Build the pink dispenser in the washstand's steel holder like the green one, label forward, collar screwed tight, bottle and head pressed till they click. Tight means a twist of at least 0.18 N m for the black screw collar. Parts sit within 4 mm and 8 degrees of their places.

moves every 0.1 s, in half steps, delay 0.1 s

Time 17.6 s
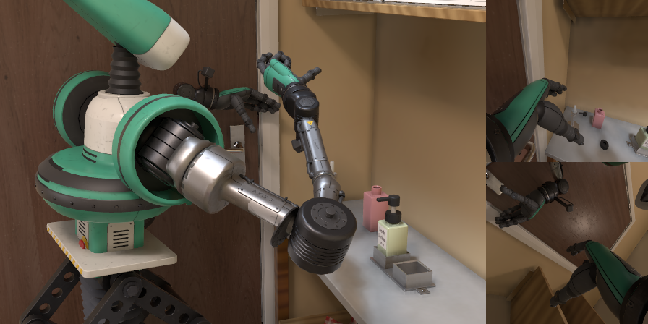C517 R529549602543473586411471535096t515488623i523606624m506606625r490540566l479539560e531599473 L514589646573564475443536426096t515512623i521394624m504394625r487393622l472396602e427641620

R498542538460478620500
R496550530459484616500
R496556524459492612500
R499558516459500608500
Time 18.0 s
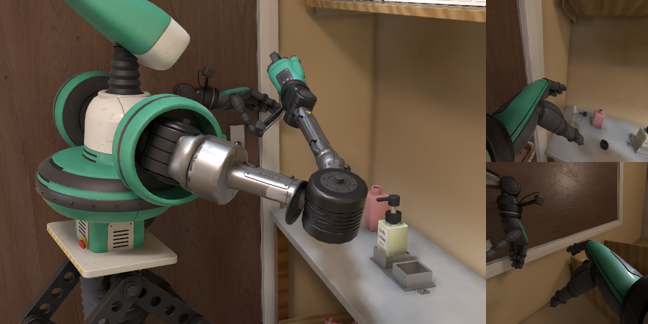C517 R528561610527533590457420542096t515488623i523606624m506606625r490540566l479539560e536587476 L514589646573564475443536426096t515512623i521394624m504394625r487393622l472396602e427641620

R499558508459506602500e508448501
R502558500460510594500e506442496
R503554492462516586500e502450496
R503550488463520580500e500456496
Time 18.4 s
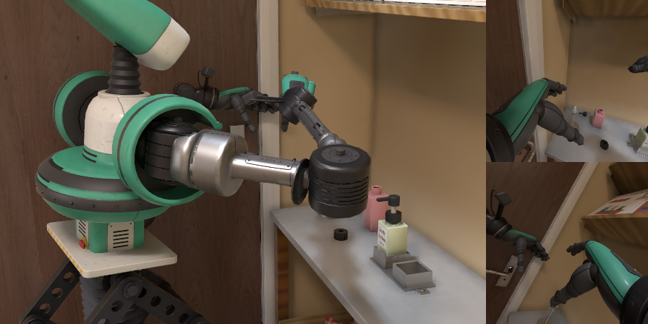C517 R527575611492566575521428566096t515488623i523606624m506606625r490540566l479539560e538577477 L514589646573564474443536426096t515512623i521394624m504394625r487393622l472396602e427641620

R503542484467522572500e498458496
R503540482470522564500e498466496
R503536482472522554500e498474496
R503528482477520547500e496474498
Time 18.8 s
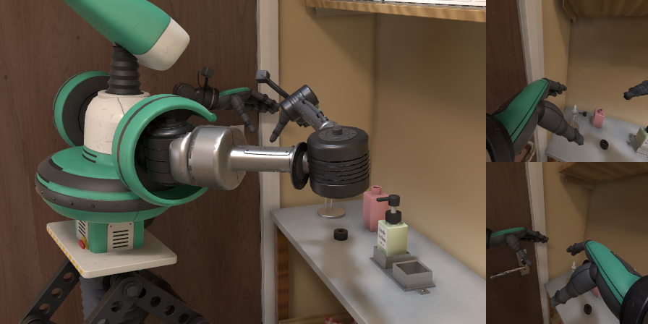C517 R526585607466571562562467571096t515488623i523606624m506606625r490540566l479539560e538569476 L514589646573564474443536426096t515512623i521394624m504394625r487393622l472396602e427641620

R503522484481518539500e496476494
R503518486484516531500e498484498
R503512490487512521500e500492500
R500506494491508513500e500494500
